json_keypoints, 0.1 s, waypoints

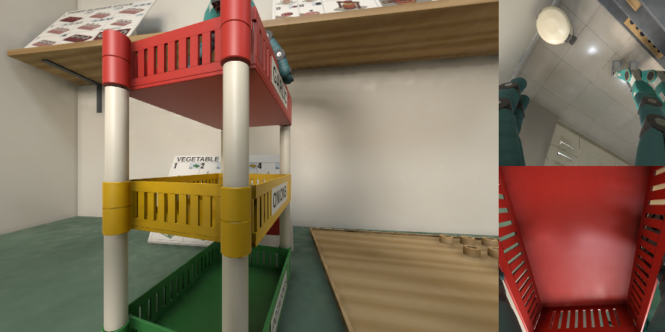R 476 -152 1215, -1 1 -100, -73 -69 0, 126, tips 0 -94 133, 12 92 135, -12 92 135. L 234 522 1116, 0 0 -100, 0 -100 0, 126, tips 0 75 145, 12 -74 147, -12 -74 147. Base. Head -27 0. Camera 188 -41 1087, 89 -45 0, -45 -89 0
{"right": {"points": [477.7, -152.7, 1335.4, 529.4, -101.5, 1215.3, 423.1, -201.8, 1215.6], "thumb": [0.0, -93.9, 132.7], "index": [11.5, 92.3, 134.9], "middle": [-11.5, 92.0, 135.1]}, "left": {"points": [234.3, 521.6, 1236.1, 234.2, 448.6, 1116.1, 234.3, 594.7, 1116.1], "thumb": [0.0, 75.1, 145.4], "index": [11.5, -74.0, 146.6], "middle": [-11.5, -74.0, 146.6]}, "base": [0.0, 0.0, 0.000], "head": [-0.472, 0.000]}

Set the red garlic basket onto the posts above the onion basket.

{"right": {"points": [477.7, -152.7, 1331.4, 529.3, -101.4, 1211.2, 423.2, -201.8, 1211.7], "thumb": [0.0, -69.3, 145.1], "index": [11.5, 74.6, 144.2], "middle": [-11.5, 70.8, 145.3]}, "left": {"points": [234.1, 521.7, 1236.1, 234.0, 448.6, 1116.1, 234.2, 594.7, 1116.1]}, "base": [0.3, 0.2, 0.000]}
